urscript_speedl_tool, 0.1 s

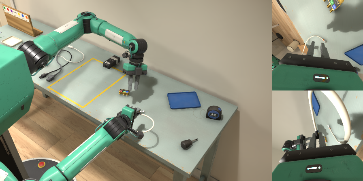R -7 914 930, 44 35 83, -23 93 -28, 11. L -27 910 1098, -12 93 -36, 88 27 39, 22. Camera 1836, -1 65 76, 100 1 0

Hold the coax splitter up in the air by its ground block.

speedl(in_tool([0.000, 0.000, 0.000, 0.00, 0.00, 0.00]), a=5) # right
rq_move(255) # right
speedl(in_tool([0.189, 0.019, -0.017, 0.02, -0.10, 0.71]), a=5) # left
rq_move(203) # left
